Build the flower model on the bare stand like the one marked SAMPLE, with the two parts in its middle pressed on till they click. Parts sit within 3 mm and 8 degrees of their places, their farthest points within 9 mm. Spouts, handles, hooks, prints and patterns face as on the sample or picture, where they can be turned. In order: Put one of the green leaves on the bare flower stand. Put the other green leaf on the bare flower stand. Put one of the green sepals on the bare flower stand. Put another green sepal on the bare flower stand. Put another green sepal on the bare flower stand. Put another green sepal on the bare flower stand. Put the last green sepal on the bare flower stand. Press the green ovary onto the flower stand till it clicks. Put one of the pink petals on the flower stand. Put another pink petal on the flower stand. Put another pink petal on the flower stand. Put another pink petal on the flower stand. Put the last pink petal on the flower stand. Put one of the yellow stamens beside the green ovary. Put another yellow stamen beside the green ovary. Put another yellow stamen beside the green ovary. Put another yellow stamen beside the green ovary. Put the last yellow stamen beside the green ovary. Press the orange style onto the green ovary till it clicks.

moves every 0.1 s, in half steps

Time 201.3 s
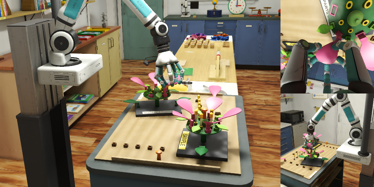C519 R533613614520595476593489535060t500462646i534489646m522530646r477530646l463488646e447483629

hold
R498506498
R498512498
R498512498t500501500m499499499l502501500
R498510498
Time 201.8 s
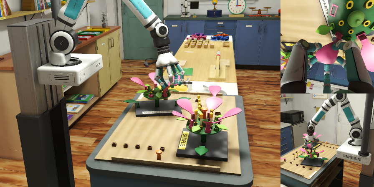C519 R533615614520595476593489535060t500462646i533489645m522530646r477530646l463488646e448483629

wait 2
Ri501500501
hold
Rm500499500r501499500l502501499
R498500498t500501500i501500500l501500500
R498502498t500499500m500501500r500501500l499500500
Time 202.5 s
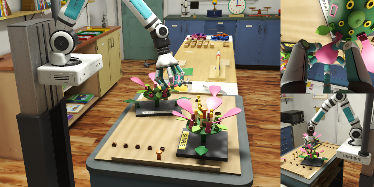C519 R533616614520595476593490535061t500462646i533489646m522531646r477531646l463488647e449484629

hold
R496498500t500498500i502499500m501501500r499501500l499499500
R492486503m501501500l499499500
R493468507t500497500i504498501m502503500r498502500l497499500
